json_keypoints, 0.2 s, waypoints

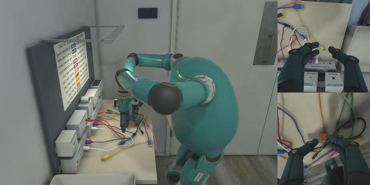R 344 -85 55, -3 2 -100, -53 -85 0, 27, tips 0 -23 146, 12 21 147, -12 21 147. L 363 238 183, 4 0 -100, 1 100 0, 23, tips 0 20 145, 12 -20 146, -12 -19 147. Base. Camera 284 1058 682, 1 -93 -38, -100 -1 -1
{"right": {"points": [347.8, -87.4, 175.4, 356.9, -65.2, 55.5, 332.1, -105.1, 55.5], "thumb": [0.0, -22.8, 145.8], "index": [11.5, 21.4, 146.8], "middle": [-11.5, 21.1, 147.1]}, "left": {"points": [358.7, 237.7, 302.4, 363.3, 259.1, 182.5, 363.0, 216.2, 182.5], "thumb": [0.0, 20.5, 145.1], "index": [11.5, -19.8, 146.3], "middle": [-11.5, -19.2, 146.6]}, "base": [0.0, 0.0, 0.000]}

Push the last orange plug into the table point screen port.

{"right": {"points": [352.7, -89.5, 165.4, 362.4, -67.5, 45.5, 336.5, -106.8, 45.5], "thumb": [0.0, -22.8, 145.9], "index": [11.5, 21.4, 146.3], "middle": [-11.5, 20.4, 147.1]}, "left": {"points": [358.7, 237.4, 302.3, 363.3, 259.0, 182.4, 363.0, 215.9, 182.4], "thumb": [0.0, 20.6, 145.1], "index": [11.5, -20.0, 146.3], "middle": [-11.5, -19.3, 146.6]}, "base": [-0.1, 0.0, 0.000]}
